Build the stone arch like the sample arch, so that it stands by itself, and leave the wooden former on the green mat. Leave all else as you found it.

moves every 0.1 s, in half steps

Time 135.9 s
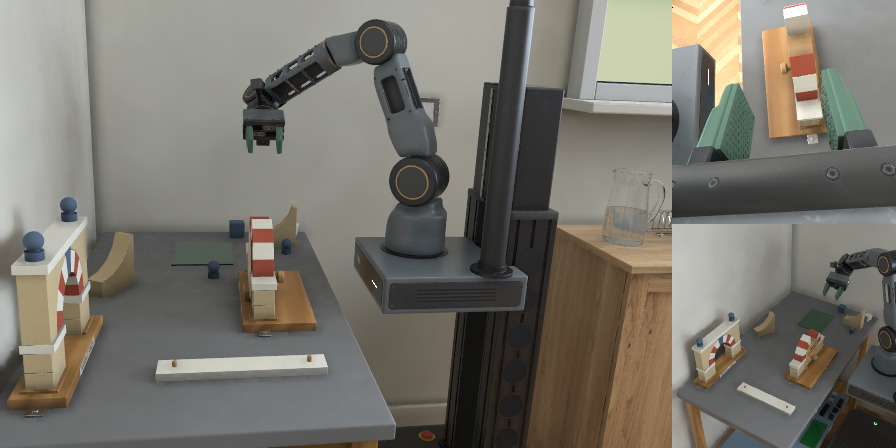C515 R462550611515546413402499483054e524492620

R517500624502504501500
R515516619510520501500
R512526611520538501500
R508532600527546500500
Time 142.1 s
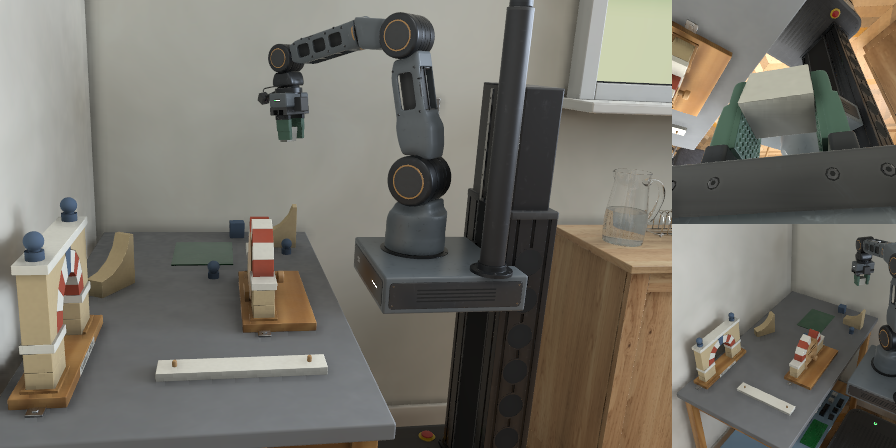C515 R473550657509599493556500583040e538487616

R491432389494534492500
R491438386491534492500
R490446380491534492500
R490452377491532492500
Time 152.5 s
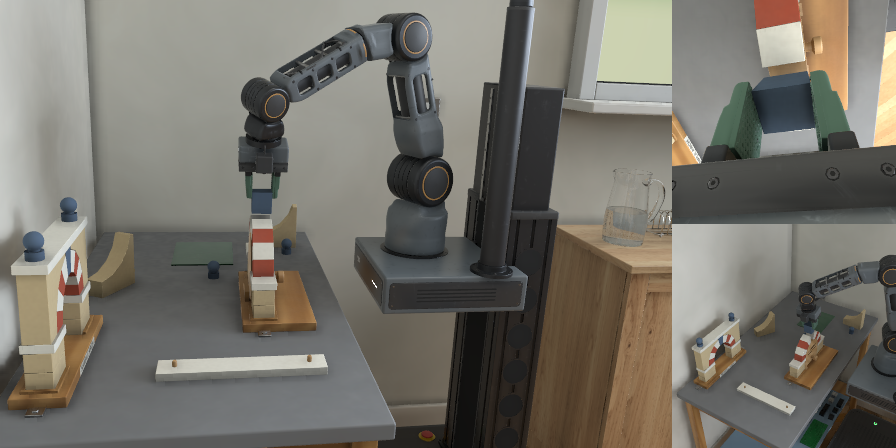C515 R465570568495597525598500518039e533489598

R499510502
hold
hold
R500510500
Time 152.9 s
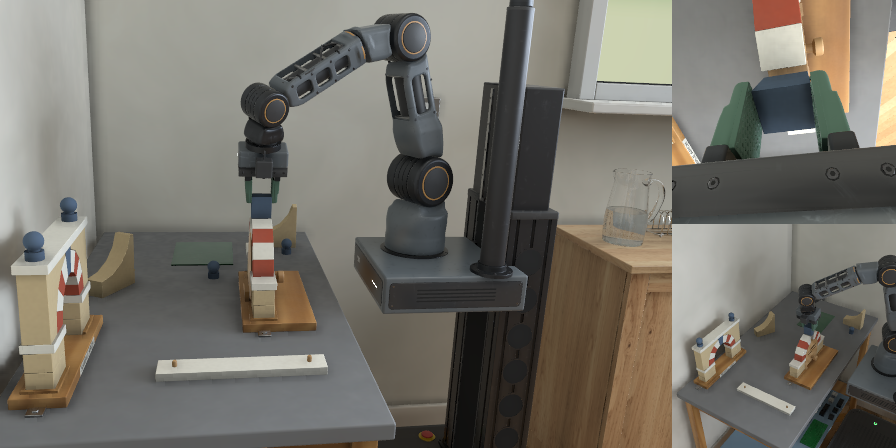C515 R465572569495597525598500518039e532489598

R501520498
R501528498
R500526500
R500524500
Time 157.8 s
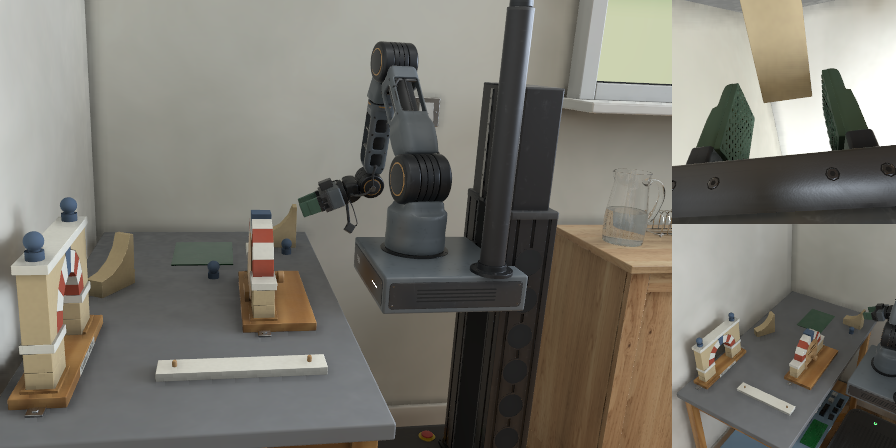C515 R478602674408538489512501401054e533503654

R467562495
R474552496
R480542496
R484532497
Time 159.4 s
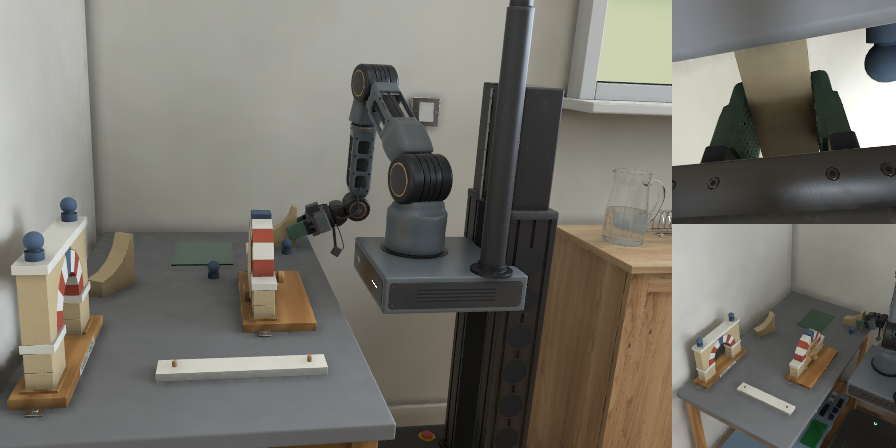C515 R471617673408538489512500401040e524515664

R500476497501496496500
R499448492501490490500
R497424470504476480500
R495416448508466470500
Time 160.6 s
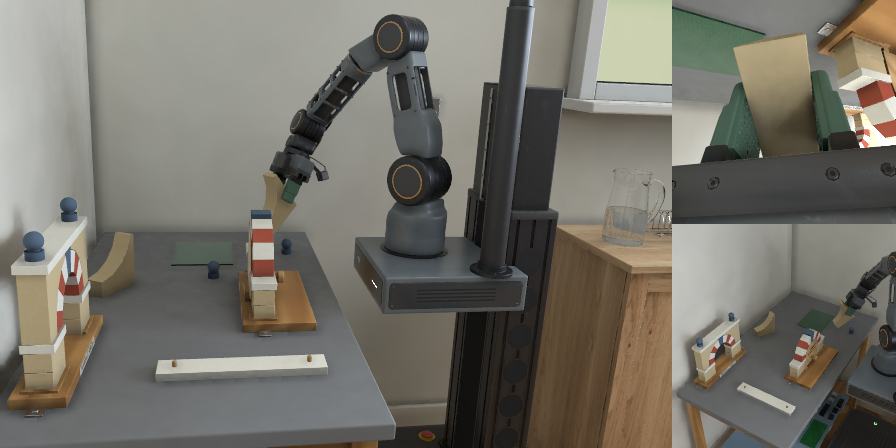C515 R467587639473591468577501436040e534489620

R493470432534456476500
R490472433534456479500
R490474433536456481500
R490474430539456483500
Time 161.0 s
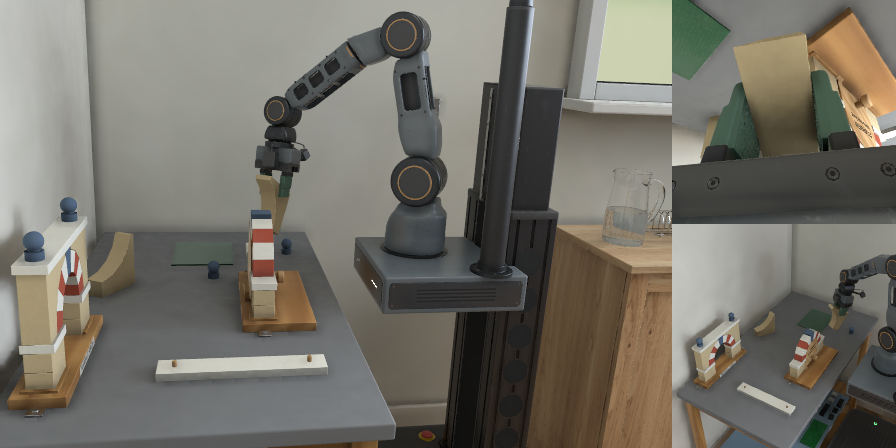C515 R466582625495599488593500464040e537487613

R489474427540456487500
R486476424539456492500
R485478420539456495500
R483482416540458497500
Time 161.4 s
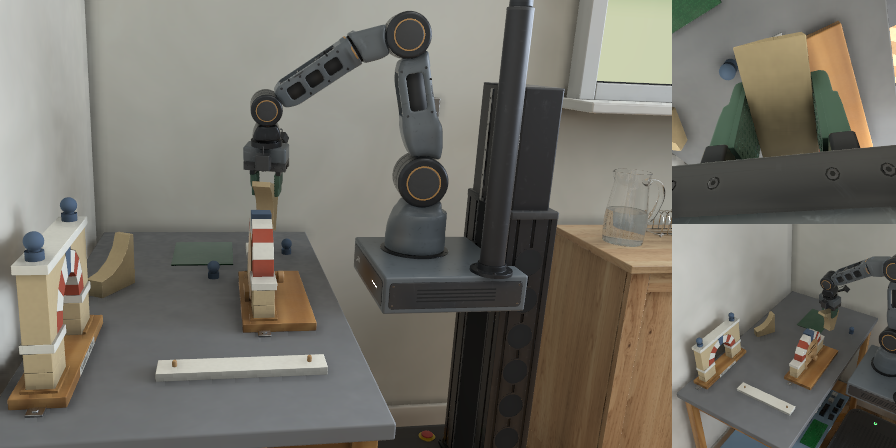C515 R463578611501599514600501492040e536487608

R484490415537462500500
R488500420530466502500
R493512438520476501500
R500518457511486502500
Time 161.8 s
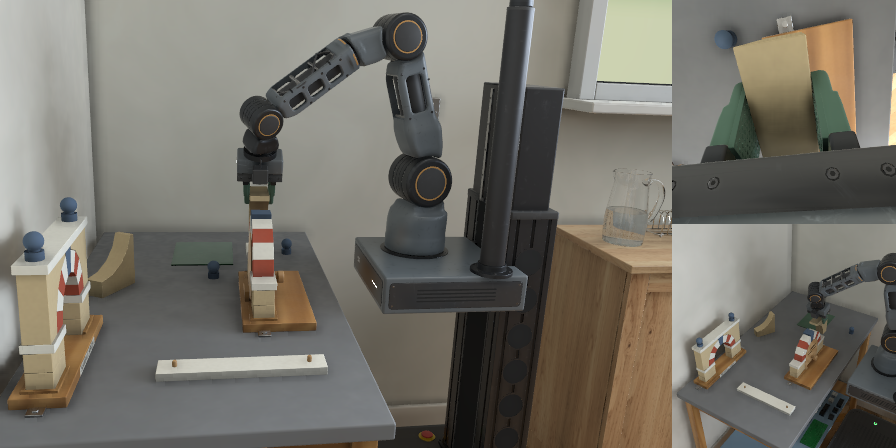C515 R460579594494593536599500517040e532489602

R501514480
R502504494
hold
hold
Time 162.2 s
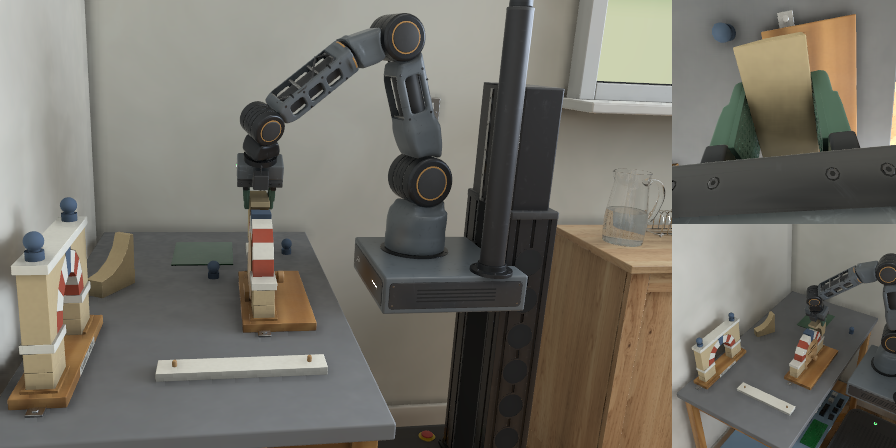C515 R460580593493593537598501518040e530489601

R502502494
R502508489
R502512486
R501510490
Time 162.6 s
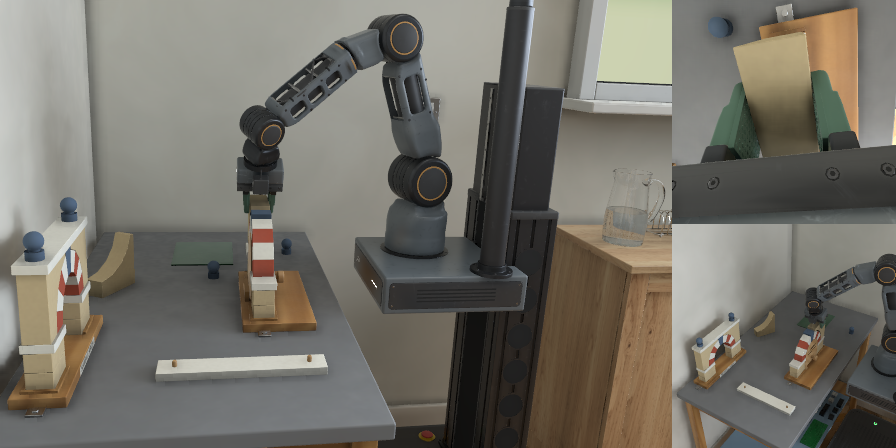C515 R461582590493593537598501518040e529489600

R502504494
R501504498501500498514
hold
hold
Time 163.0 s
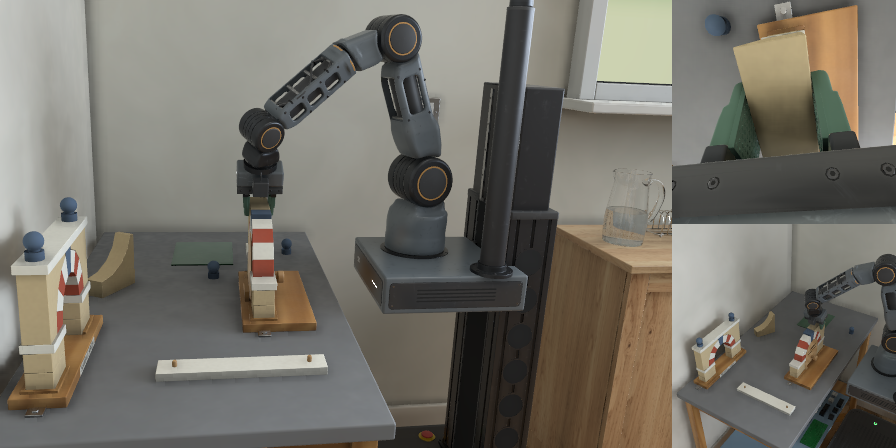C515 R461583590493593537598500518040e528490599

hold
hold
hold
hold
hold
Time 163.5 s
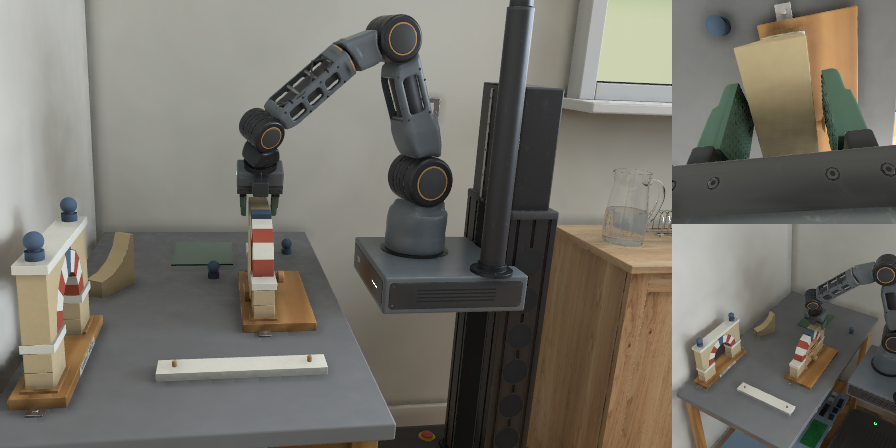C515 R461583590493592537598500518054e528490599

R501470493
R501438487497500500500
R493406486481506497500
R477396493466512494500
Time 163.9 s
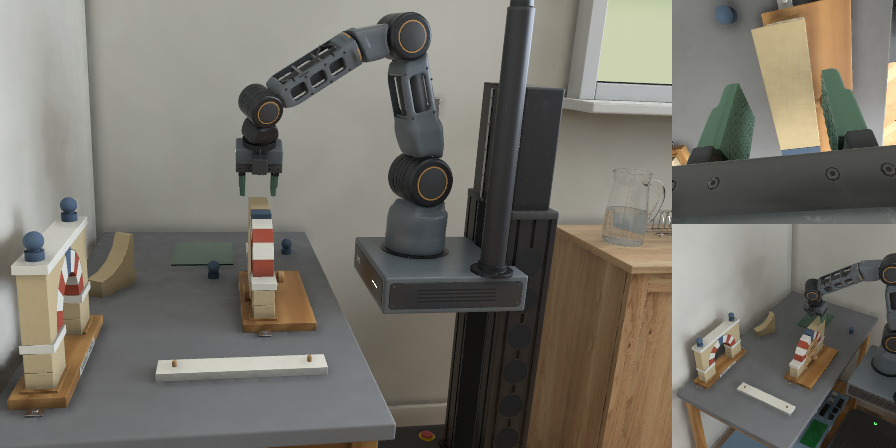C515 R460569588495595529599500515054e533488602

R444406504453516493500
R417436513446518495500
R399470518442520497500
R397496521442520497500
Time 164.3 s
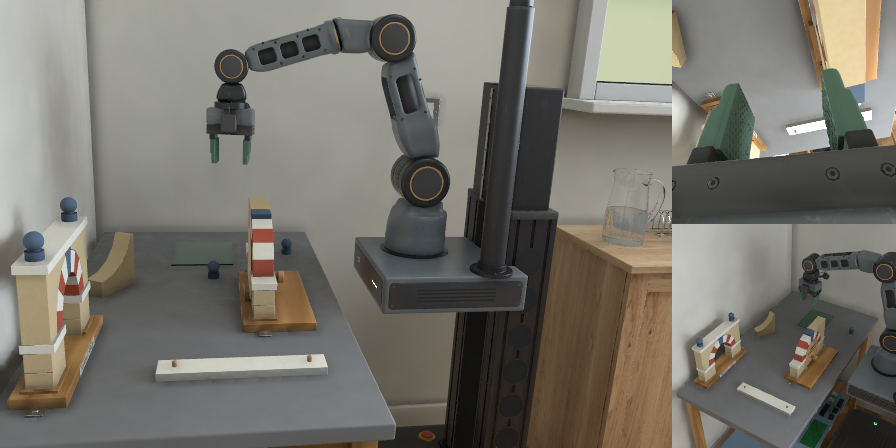C515 R443557590500600491600500502054e527490605

R397514521442518500500
R398526520441518504500
R402534518439520506500
R405540518441520507500
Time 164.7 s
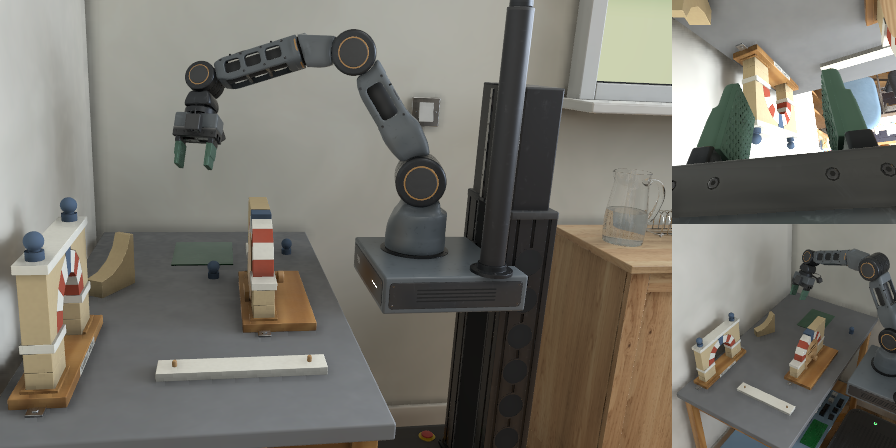C515 R425561594495590456600500491054e509498611

R405546518442520508500
R405554518441522510500
R403564516441522512500
R405574515444520515500
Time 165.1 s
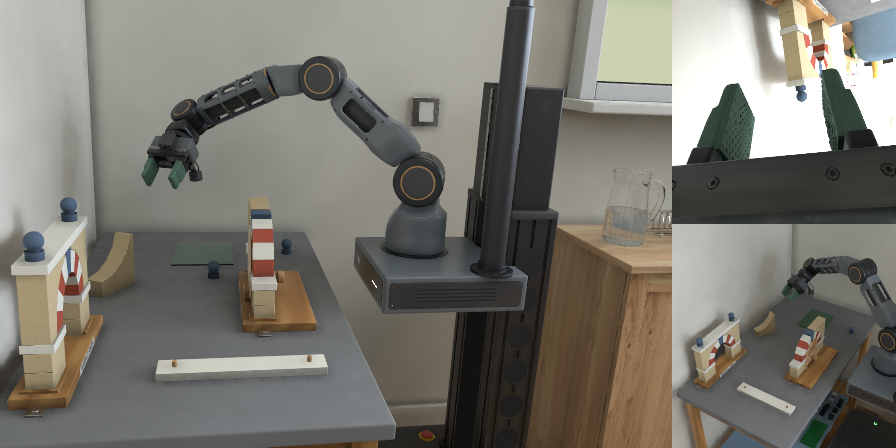C515 R402573598479559422597500475054e492512620

R418580508453518515500
R438582499461514511500
R462572488478510507500
R482560481490504502500
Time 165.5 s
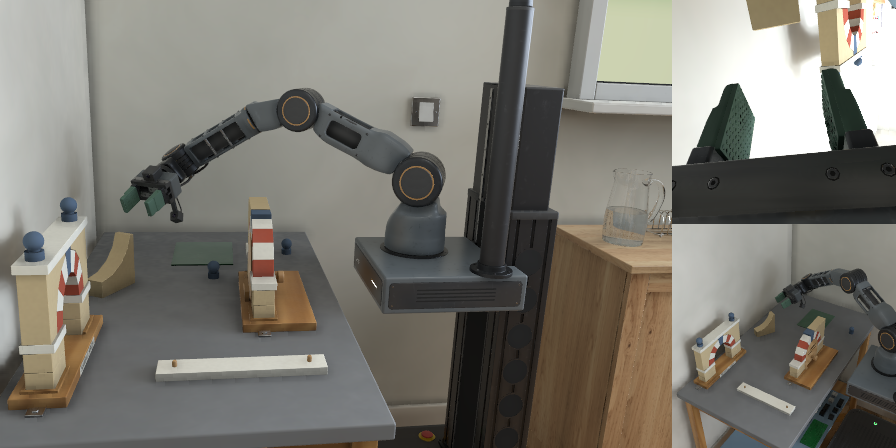C515 R391588597469539413594501467054e481530625

R495536485497502500500
hold
hold
hold
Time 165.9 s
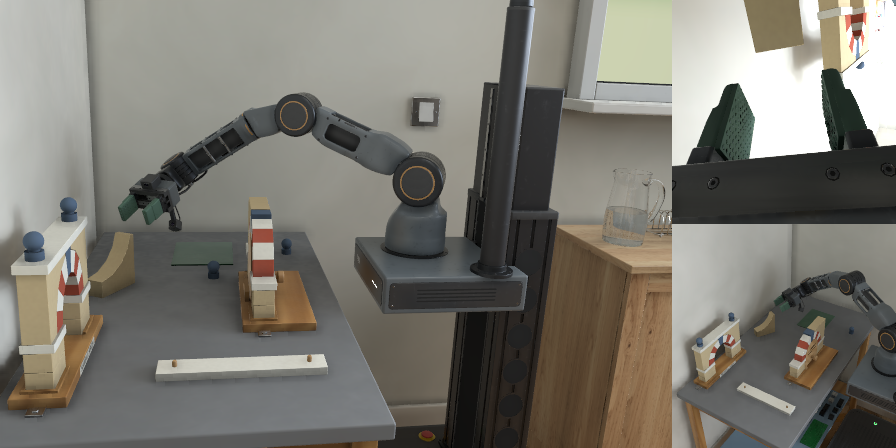C515 R390591596469538413594500466054e479533624

R498520490
R493542481
R491562471
R488568468
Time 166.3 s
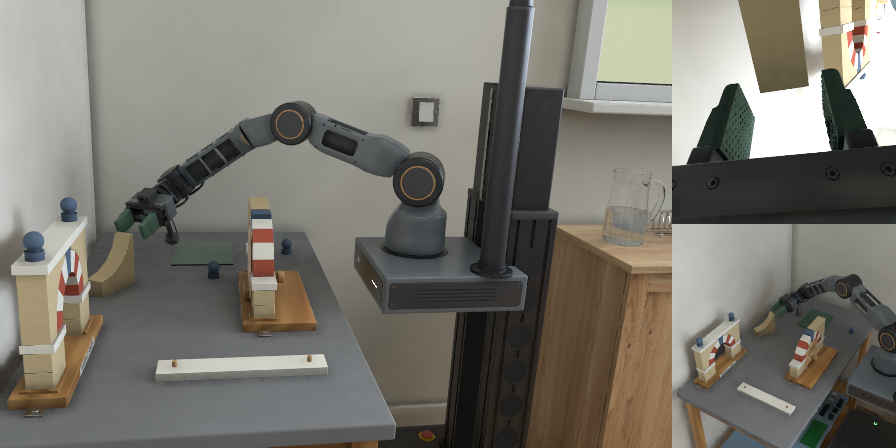C515 R389600592469538413594500466054e477538623

R488568468
R489564470
R493552475
R493542481
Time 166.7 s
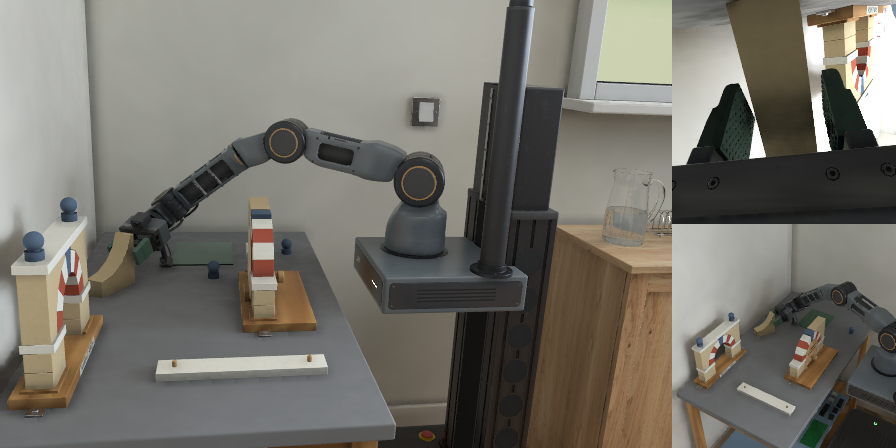C515 R387611586469538413594500466054e474548620

R496532486
R496524489500500500460
R497512495500500500460
R498506499500500500460
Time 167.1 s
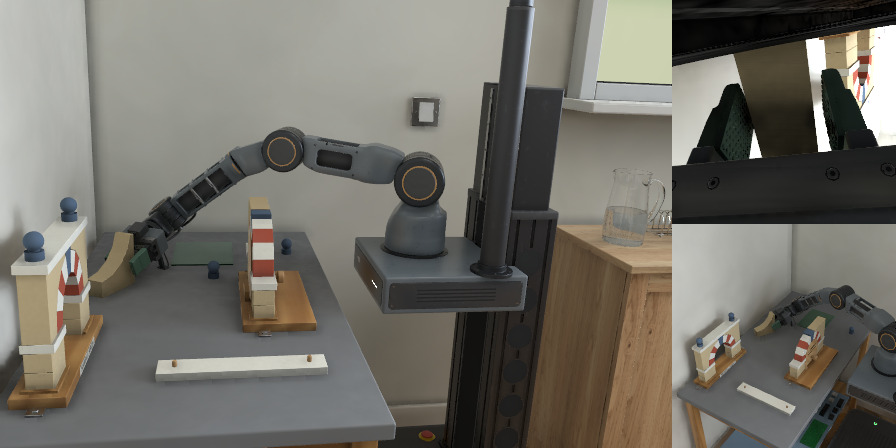C515 R386616584469538413594500467054e473553619

hold
R502500501500500500460
R500500500500500500460
hold
hold
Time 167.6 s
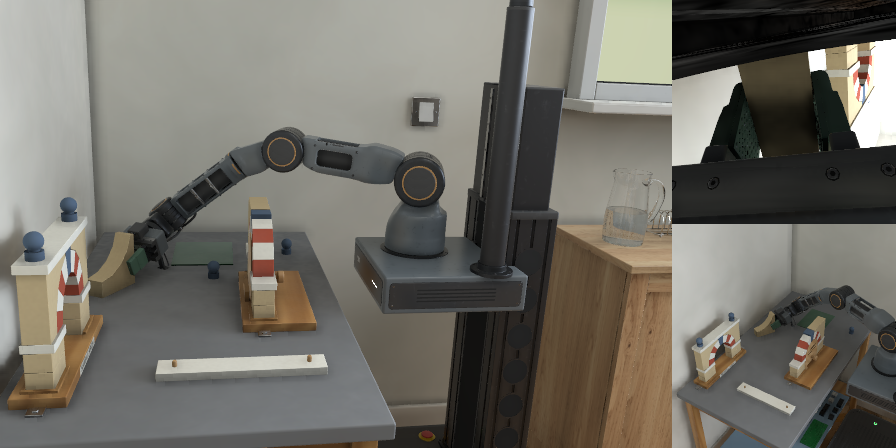C515 R386617584469538413594500466040e472553619

hold
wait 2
R500476500
R503450500503496500500
R514424493508480499500
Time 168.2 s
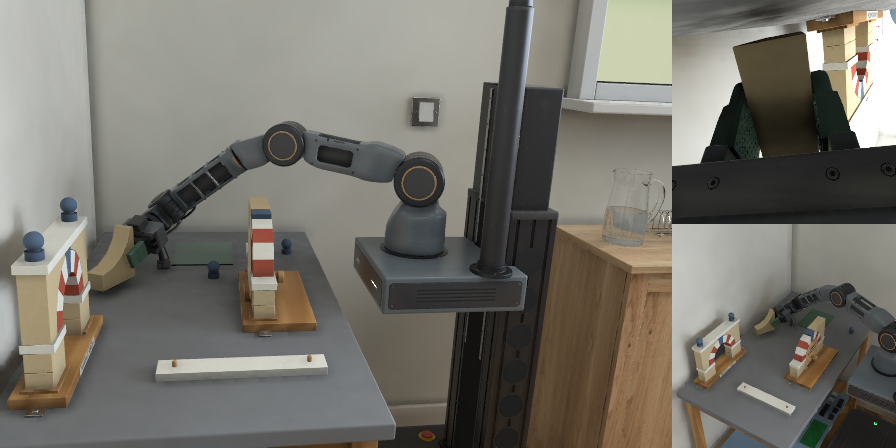C515 R386611584471540413595500469040e473549619

R527418487514460496500
R538422480518450497500
R547428477521446500500
R552436474523446501500
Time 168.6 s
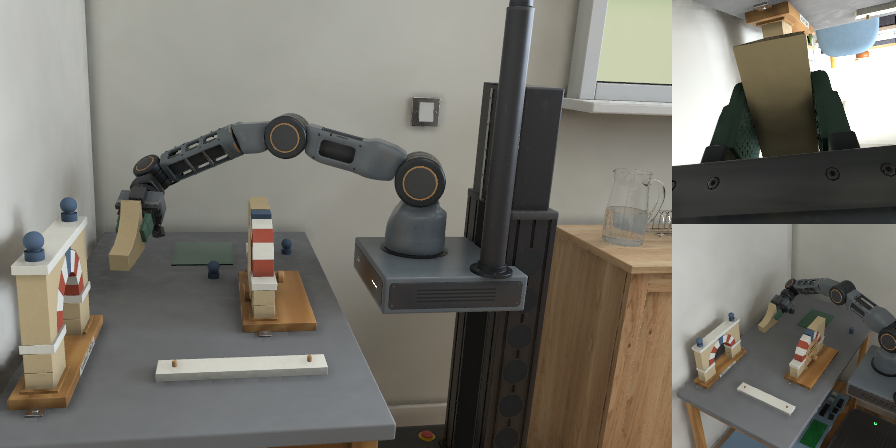C515 R395596579503553416600501504040e474545616

R551442475523444501500
R549448477520444504500
R549452477520444507500
R549456477521444510500
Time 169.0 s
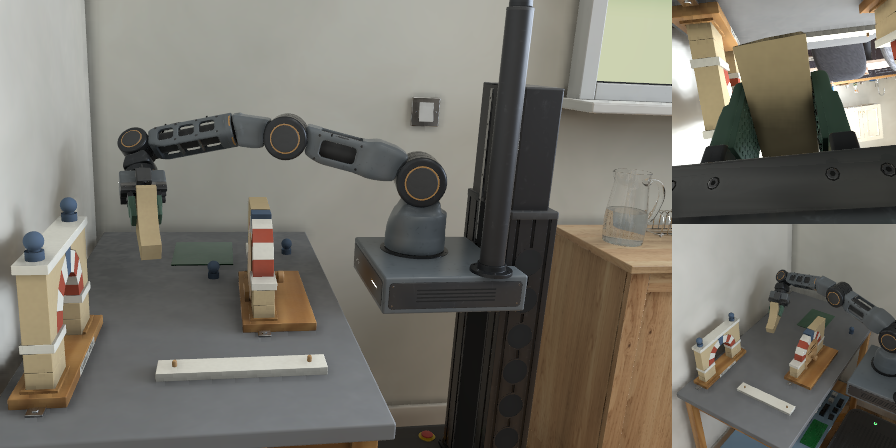C515 R405586575531567433590501543040e474544610

R548456478519444511500
R547460480518444513500
R544462480517444514500
R544462480514444517500
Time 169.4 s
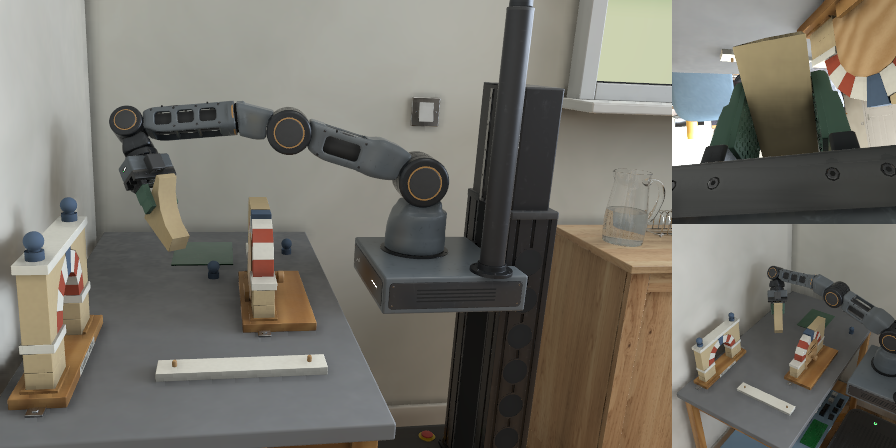C515 R414579570546579459566500575040e475540602

R544464480511446518500
R544464480511446518500
R541466480511444520500
R540466479507444522500
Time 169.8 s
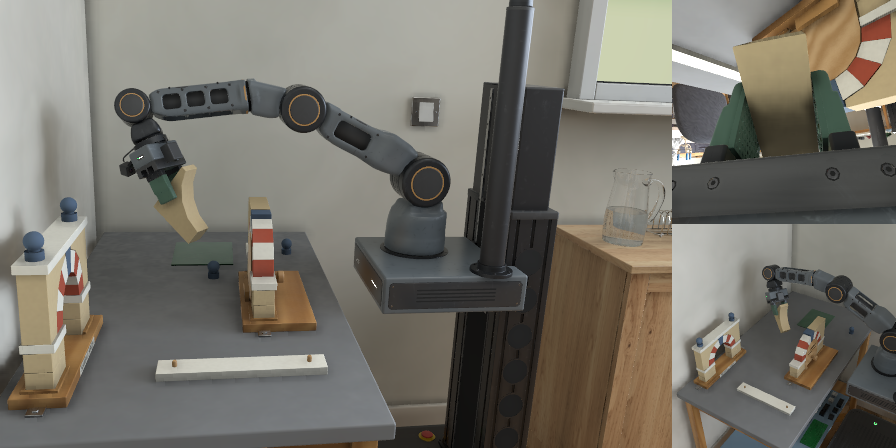C515 R423572566544588485532501595040e482527594

R540468479504446522500
R540468479503446521500
R538470478502446523500
R539470476499446523500
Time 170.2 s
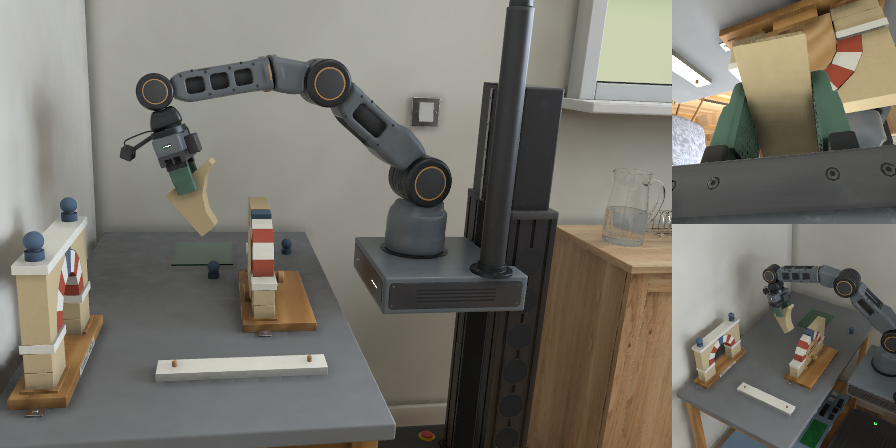C515 R431567562531595501493501600040e493513590

R539470476497446521500
R541472475494446522500
R539474473493446520500
R542474470490446521500
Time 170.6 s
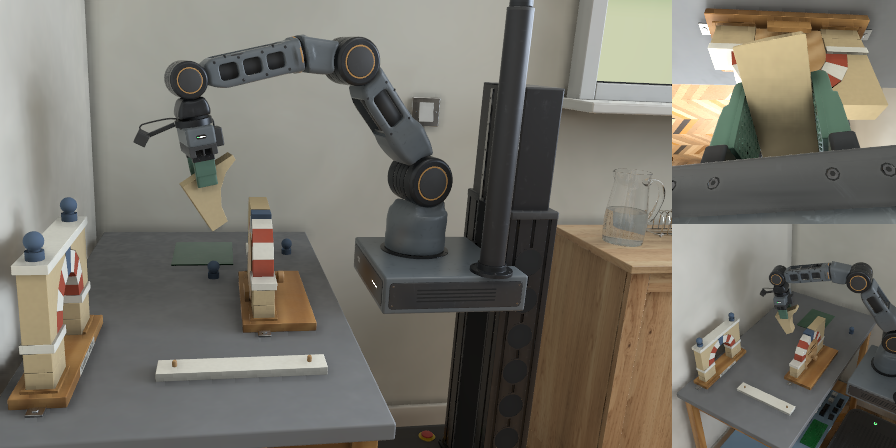C515 R440562556514599507454500589040e507502589

R543474469489446519500
R546476469487446518500
R549480468486446517500
R550484467483446514500
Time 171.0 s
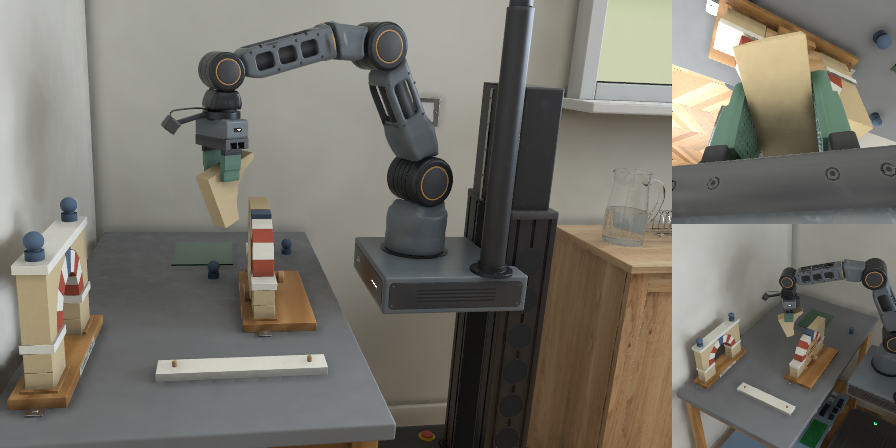C515 R449558549499600499423500564040e520494592

R554486465481446513500
R556494464480446511500
R558504463478446510500
R559520466478446507500
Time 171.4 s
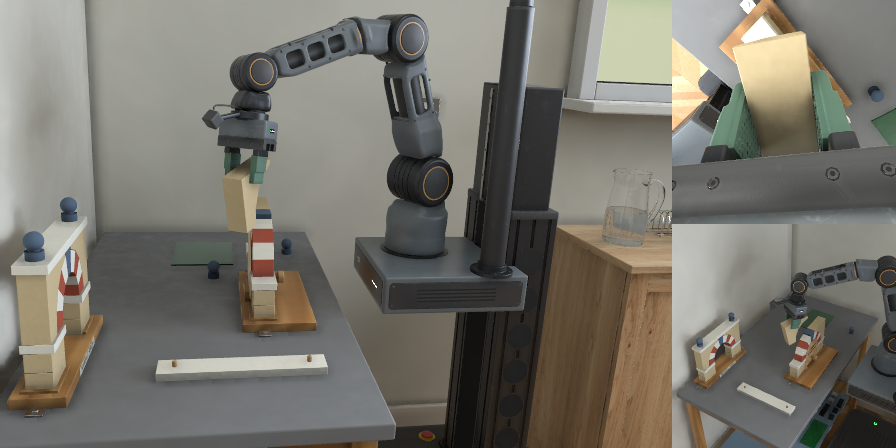C515 R461559542494598482405500530040e531490596

R558534471478444504500
R546552481479448503500
R532564491479452500500
R517564499482460500500
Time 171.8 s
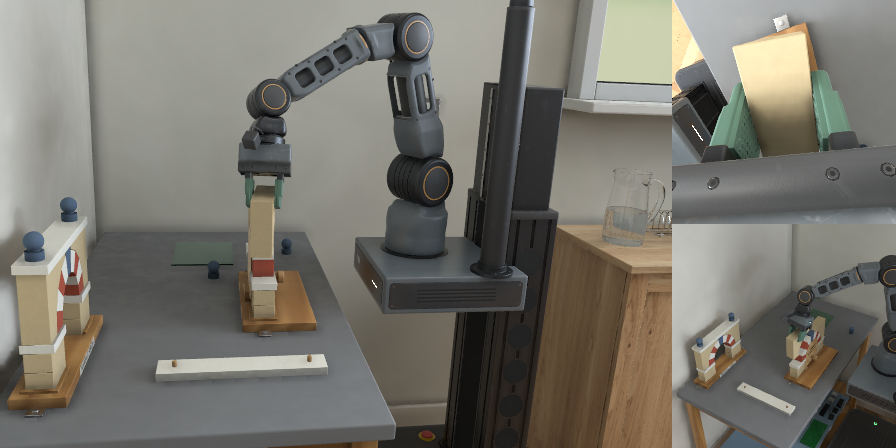C515 R470570538502594466400500493040e533489598

R506556505486468498500
R501546517493480499500
R497536524
R497518519
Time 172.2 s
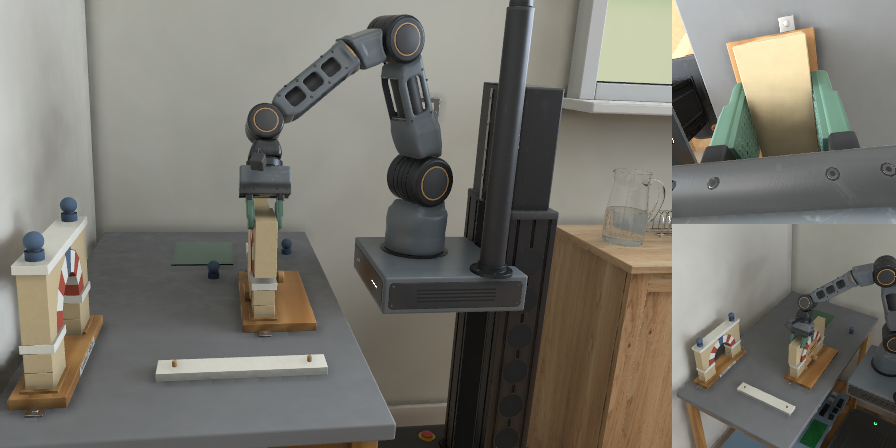C515 R470580541507592462402499481040e529490596

hold
hold
hold
R499502507
R498508511
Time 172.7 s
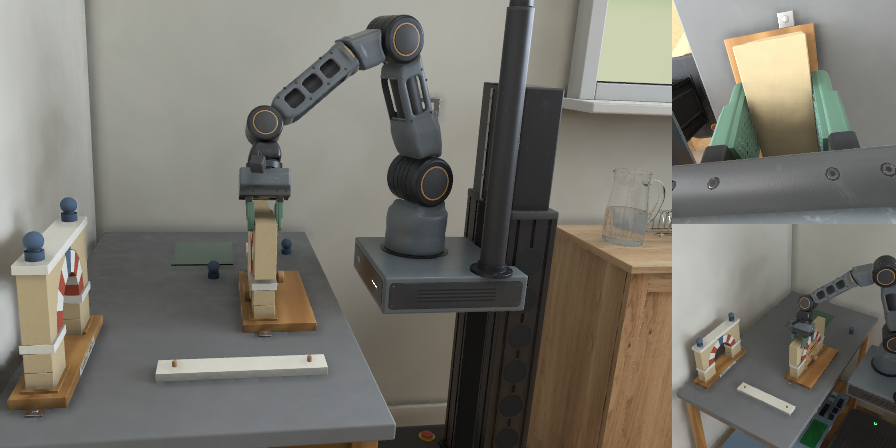C515 R470581542507592462402499482040e529490597

R497510513
R498508511
R499506507
R500506503500500500514
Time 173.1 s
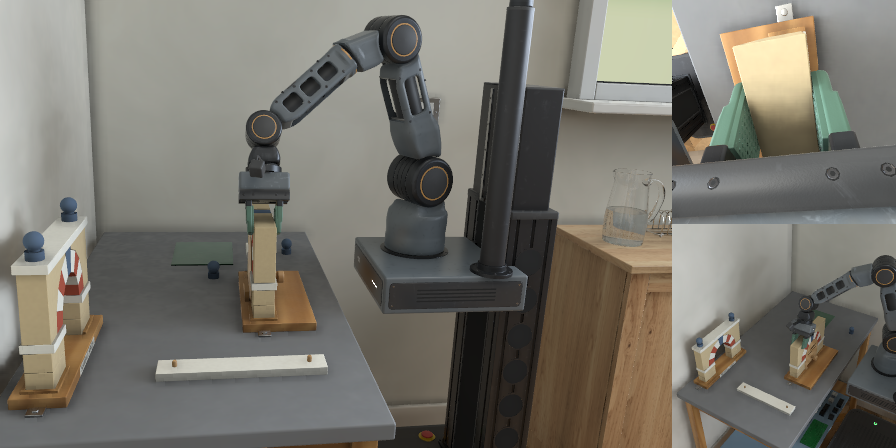C515 R469583544506592462402499482040e528490597

hold
hold
hold
hold
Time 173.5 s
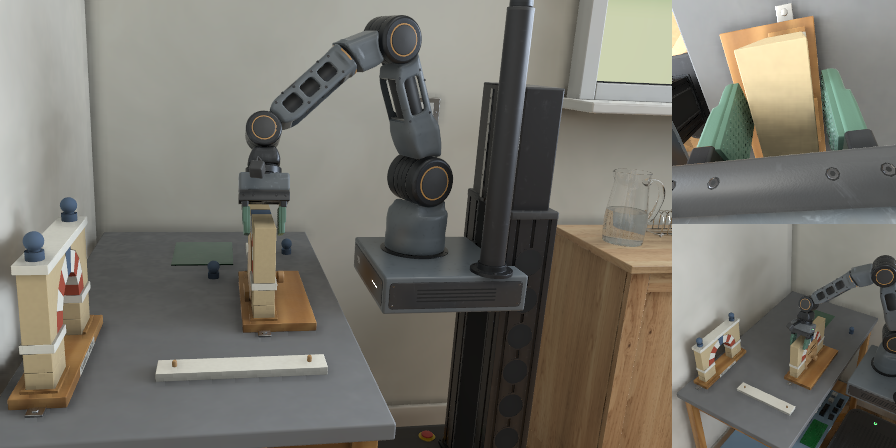C515 R469583544507592462402499482054e527490597

hold
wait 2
R499472507
R498442511500502500503
R496412505503516500500
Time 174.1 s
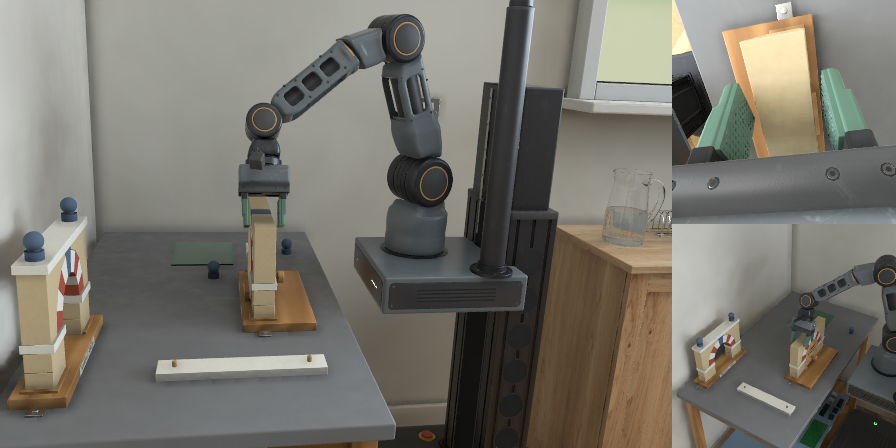C515 R469577545506592462402499482054e530489598

R495404490507530501500
R496422465510538501500
R498454442510540501500
R495492424510542498500
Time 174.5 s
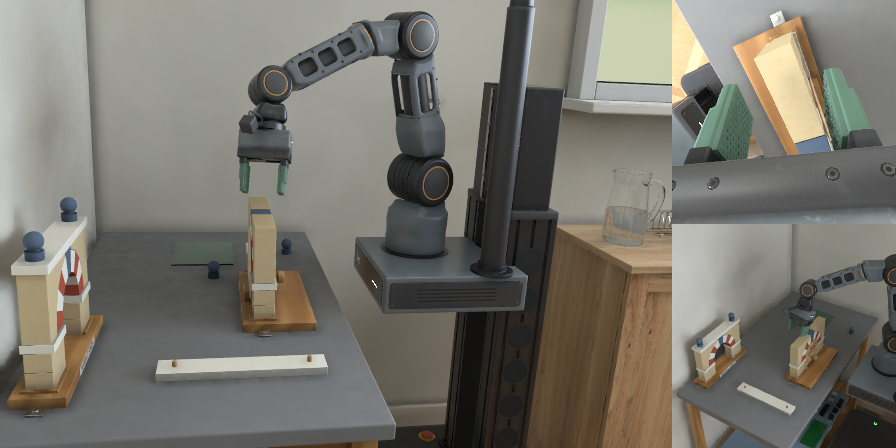C515 R468562539497595467400499507057e536488600

R495520421511544496500
R498538424511548496500
R498548426511550496500
R500554431510552495500
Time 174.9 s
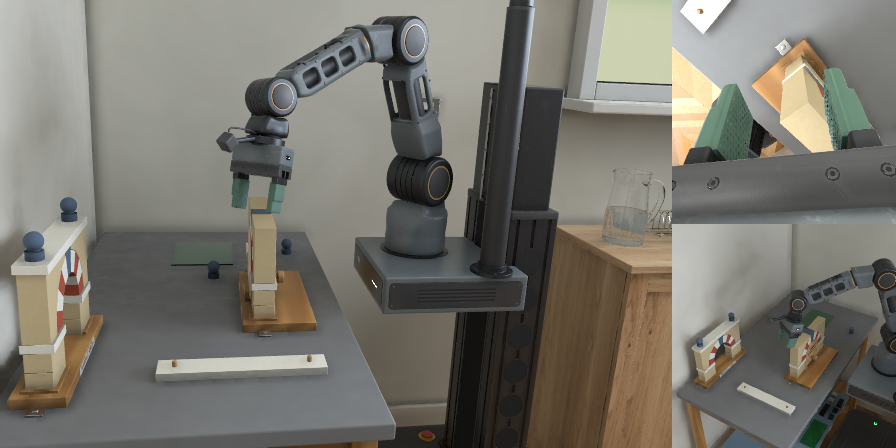C515 R468568523490597478408500539057e529491589

R498560432511554494500
R500566433511556491500
R500570436509558489500
R500576436509558489500
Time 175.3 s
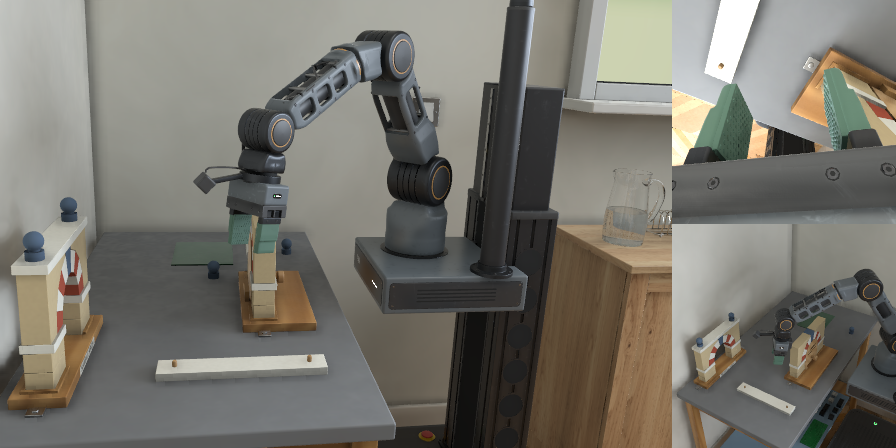C515 R467582509490599490430500572057e521500574

R500580436508558491500
R501588438506556490500
R502594440505554488500
R502594452502546489500
